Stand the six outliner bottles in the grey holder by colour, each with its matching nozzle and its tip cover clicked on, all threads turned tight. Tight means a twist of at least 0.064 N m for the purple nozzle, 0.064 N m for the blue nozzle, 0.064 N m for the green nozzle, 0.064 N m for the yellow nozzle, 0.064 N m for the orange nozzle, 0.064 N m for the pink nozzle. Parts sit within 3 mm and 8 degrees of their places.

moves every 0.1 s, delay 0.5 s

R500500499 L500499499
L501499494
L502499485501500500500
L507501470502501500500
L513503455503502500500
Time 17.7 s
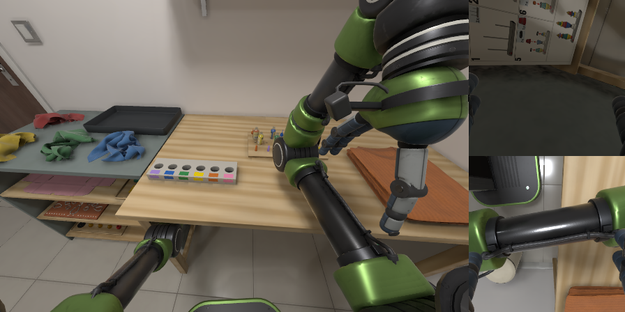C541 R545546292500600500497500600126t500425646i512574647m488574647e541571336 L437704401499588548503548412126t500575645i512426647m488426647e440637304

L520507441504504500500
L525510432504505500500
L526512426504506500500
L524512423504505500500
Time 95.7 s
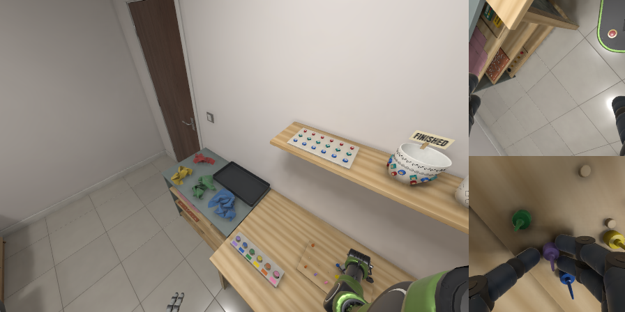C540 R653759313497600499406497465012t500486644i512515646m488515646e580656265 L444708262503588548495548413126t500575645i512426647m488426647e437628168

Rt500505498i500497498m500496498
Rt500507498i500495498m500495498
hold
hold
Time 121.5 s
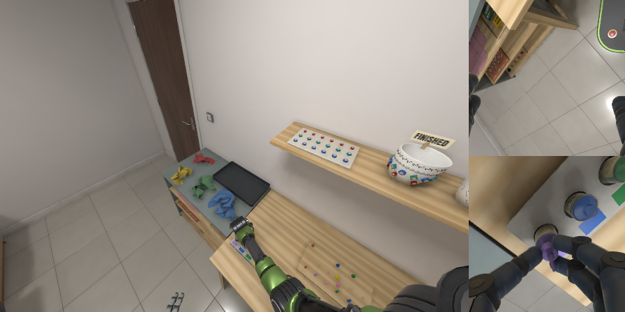C540 R504746353500600491501491400005t500488645i512513647m488508646e540658268 L444708262503588548495548412126t500575645i512426647m488426647e437628167

R503500497500574499500
R503500497499574499500
R502500497499574499500
R502500497499574499500
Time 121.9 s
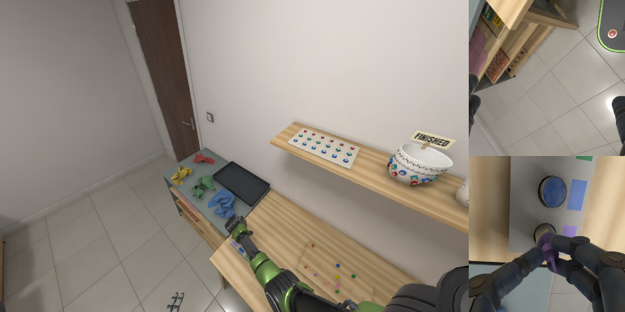C540 R505746353494599492442490419003t500490645i512512647m488507645e537656273 L444708262503588548495548412126t500575645i512426647m488426647e437628167

R501500496498574499500
R500500496498574500500i500486494m500493497
R500500497498574500500
R499500497499573500500
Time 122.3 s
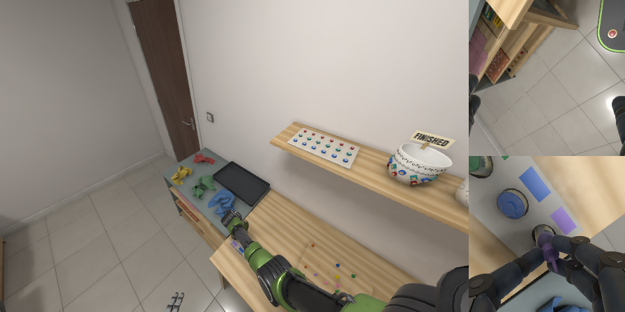C540 R505746353490599500402490485003t500490644i512512647m488507645e531651283 L444708262503588548495548412126t500575645i512426647m488426647e437628167

R499500497499573500500
R498500498499574501500
R498500499499574502500
R497500499499574502500
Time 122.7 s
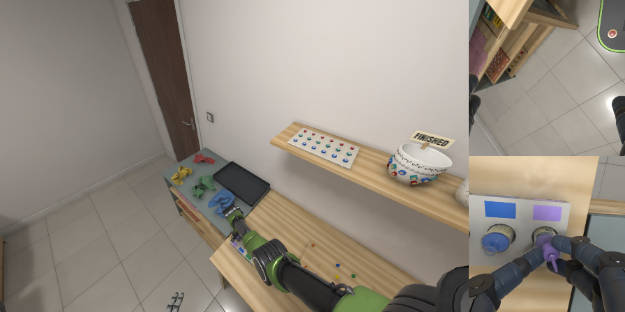C540 R506746352493600507421490561003t500490644i512513647m488506645e529645293 L444708262503588548495548412126t500575645i512426647m488426647e437628168

R497500500500574502500
R497500500500574502500
R497500500500574502500
R497500501500573502500
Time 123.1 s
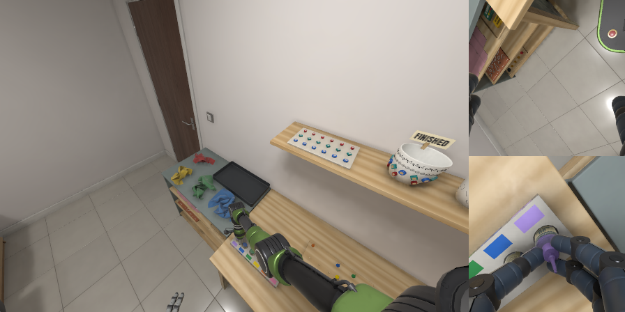C540 R505746351501600510498490600003t500490644i512512647m488506645e533645294 L444708262503588548495548412126t500575645i512426647m488426647e437628167

R497500501500568502500
R498500502500559502500
R499500501501541502500
hold
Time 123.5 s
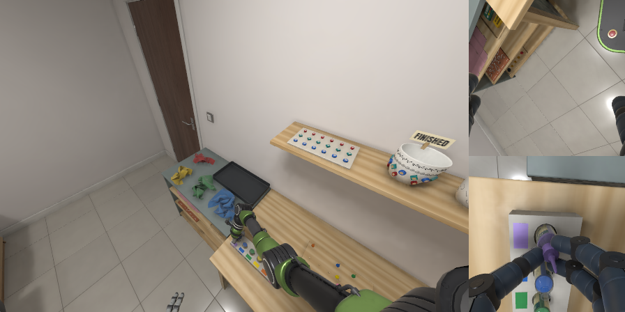C540 R505746351507599507563490577003t500490644i512512646m488507645e537650288 L444708262503588548495548412126t500575645i512426647m488426647e437628167

Ri500488495m500491496
hold
hold
hold
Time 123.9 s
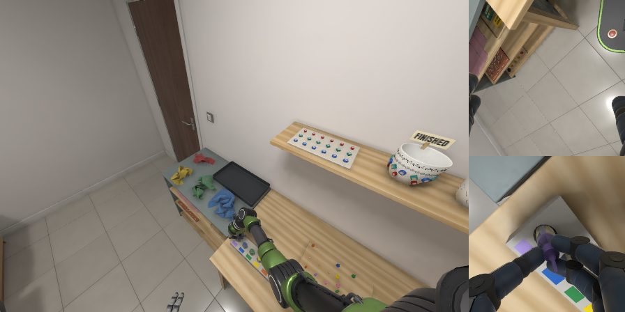C540 R504746352510600501598490514002t500490644i512512646m488506645e541655279 L444708262503588548495548412126t500575645i512426647m488426647e437628167

R500500498
R500499498t500507497i500495498m500497498
Rt500494500i500506500m500509500
R500499498500498500500t500484501i500514501m500516501
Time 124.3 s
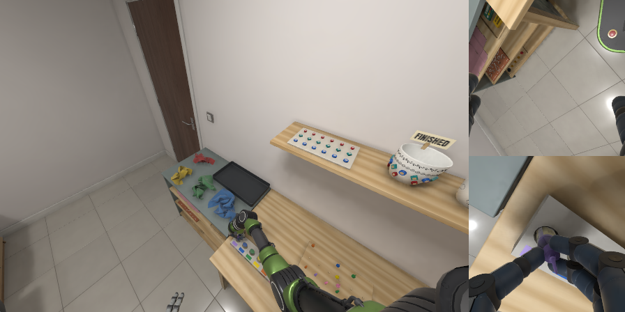C540 R504746352509600499599491495002t500490644i512511646m488508646e542656276 L444708262503588548495548412126t500575645i512426647m488426647e437628167

R501501499499485501500t500483501i500514500m500517501
R501503500499469502500i500511500m500513501
R501506501499457503500t500495500i500504500m500505500
R501508500499453503500t500499500
R500510500499463503500
R500510499499476503500
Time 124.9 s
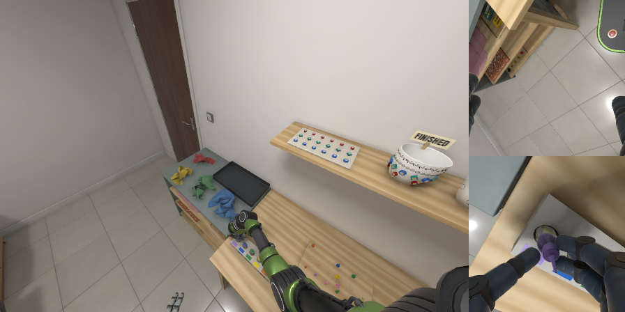C540 R504747351509600499600491499026t500478645i512522647m488521646e542656276 L444708262503588548495548412126t500575645i512426647m488426647e437628167

R500508499
hold
hold
hold
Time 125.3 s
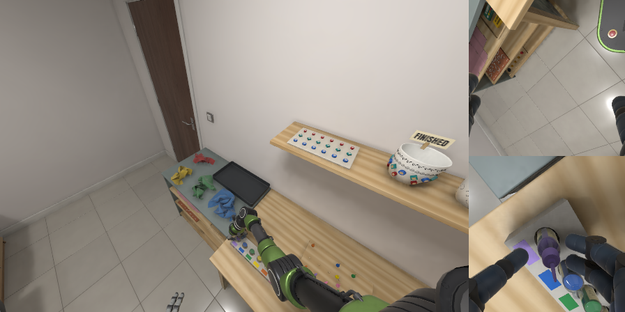C540 R504749352506600502592493538036t500473645i512526647m488526646e540653283 L444708262503588548495548412126t500575645i512426647m488426647e437628167

hold
R500500499t500504500i500496500m500496500
R500501499t500505500i500495500m500495500
Ri500495500
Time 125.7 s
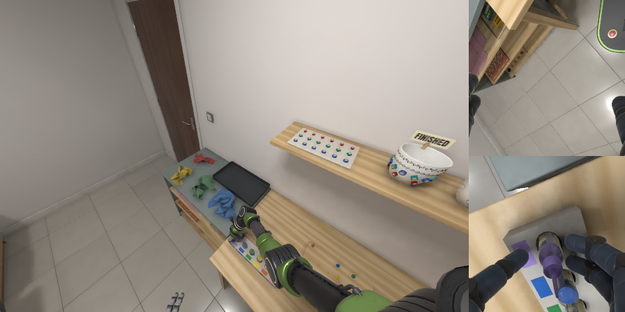C540 R504751352504600502585496552036t500473645i512526647m488526646e539649289 L444708262503588548495548412126t500575645i512426647m488426647e437628167

R501501499501499500500t500505500i500495500m500495500
R501501499501495500500t500505500i500495500m500495500
R502501498500490500500i500495500
R502500498500484500500t500505500i500499500m500501500
R501500498500480500500t500504500i500501500m500501500
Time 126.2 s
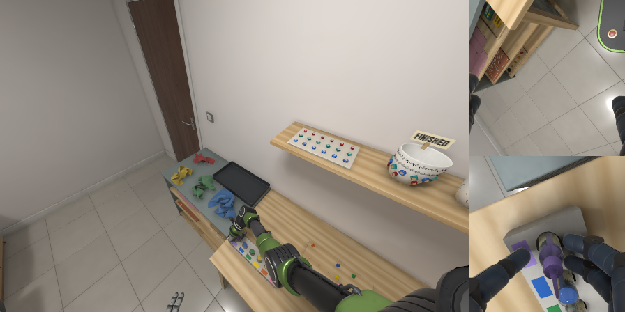C540 R504751352504600502585496552030t500476645i512523647m488523646e538649290 L444708262503588548495548412126t500575645i512426647m488426647e437628167

R501500498501478501500t500502499i500497499m500498499
R501500498502478501500t500506497i500490497m500492498
R501500498503479501500t500511495i500486495m500488496
R501500498503482501500t500513494i500487495m500488496
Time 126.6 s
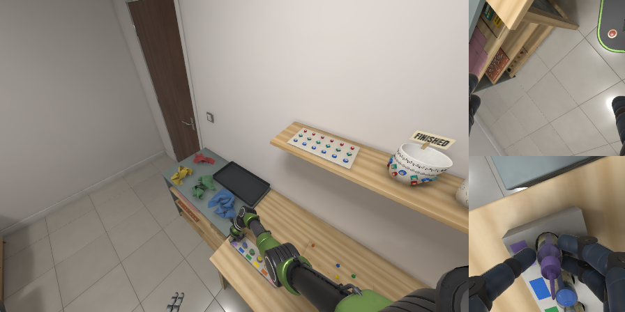C540 R504752352504600503583495555020t500481645i512518647m488518647e538648291 L444708262503588548495548412126t500575645i512426647m488426647e437628167

R501500498503488501500i500488496m500490497
hold
R500499499501497500500
hold
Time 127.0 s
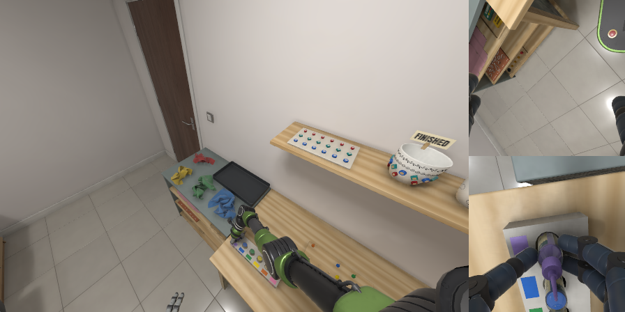C540 R505752351502600505567495574017t500483645i512517647m488517646e537645295 L444708262503588548495548412126t500575645i512426647m488426647e437628167

hold
hold
Rt500506498i500494498m500495498
R501498499t500499500i500499500m500499500
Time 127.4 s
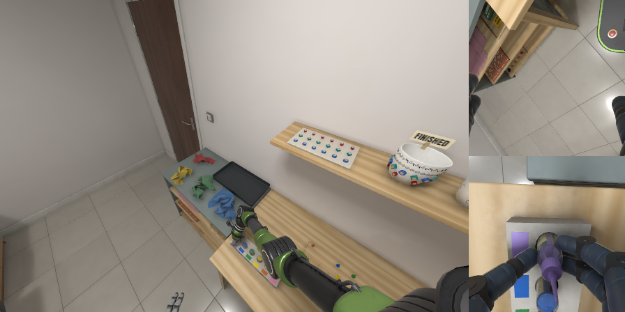C540 R504752351500600508557493582016t500484644i512517646m488517646e536646294 L444708262503588548495548412126t500575645i512426647m488426647e437628167

Rt500499500i500502500m500502500
R501496499t500498500i500503500m500503500
R503486499499500500500t500497500i500504500m500504500
R509475497499499499500m500503500
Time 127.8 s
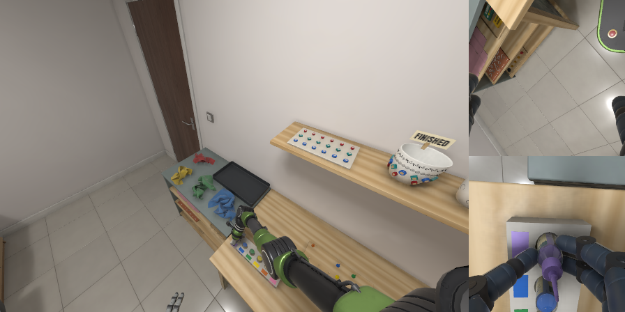C540 R504752351501600508556493583016t500484644i512517646m488517646e536646294 L444708262503588548495548412126t500575645i512426647m488426647e437628167

R525464493499494499500
R544461488499487499500t500497500i500501500
R565467484500480499500t500497501i500501500m500501500
R579478480501474498500
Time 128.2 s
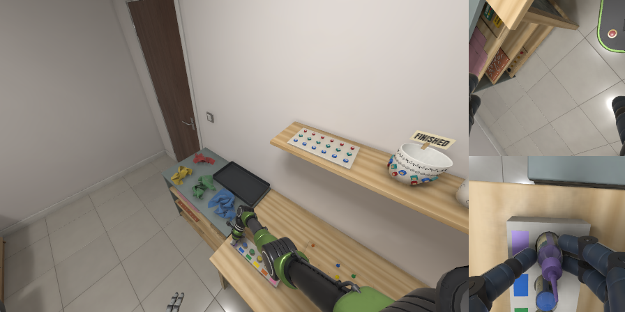C540 R505752351501600508556493583021t500482645i512520647m488519646e536646294 L444708262503588548495548412126t500575645i512426647m488426647e437628167

R587490478504469498500m500501500
R589499477506466497500t500499500
R590504477505463496500
R590507477502461495500
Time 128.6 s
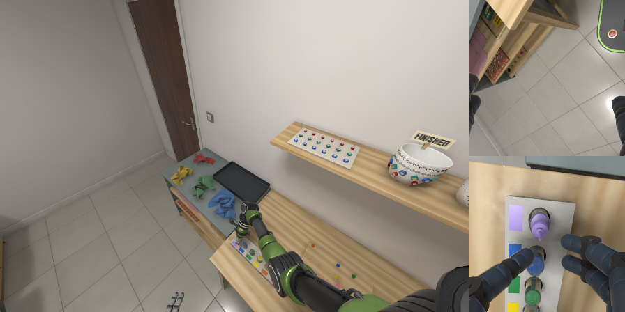C540 R515740349500600507546493588027t500478645i512522647m488522646e543654282 L444708262503588548495548412126t500575645i512426647m488426647e437628167

R591508477497459495500
R591508478493457495500
R591509478492457496500
R591509478494456497500
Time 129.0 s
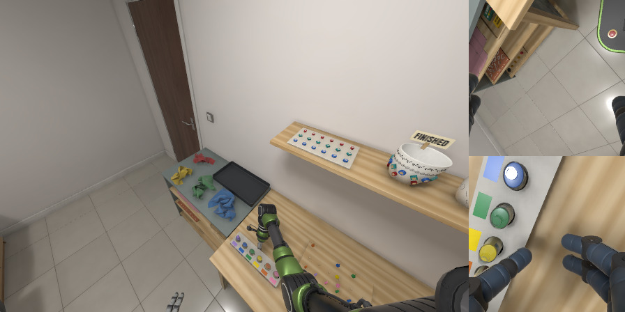C540 R539738343499599512518488598029t500476645i512523647m488523646e549658272 L444708262503588548495548412126t500575645i512426647m488426647e437628167

R591509478496457498500
R591508477498457498500
R591508477499458498500
R591508477499459497500
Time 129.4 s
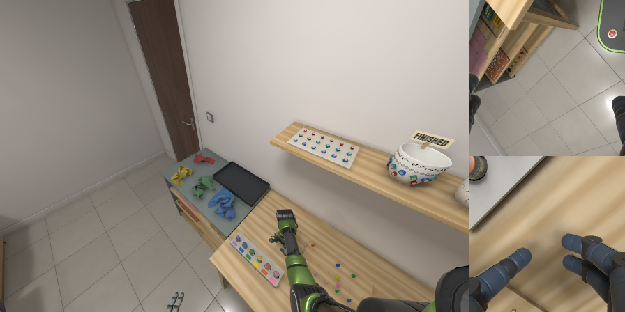C540 R567740337497599510474490596030t500476645i512523647m488523646e555660266 L444708262503588548495548412126t500575645i512426647m488426647e437628168

R591509477499461497500
R590509478500464497500
R587509479500468498500
R581509480500472498500
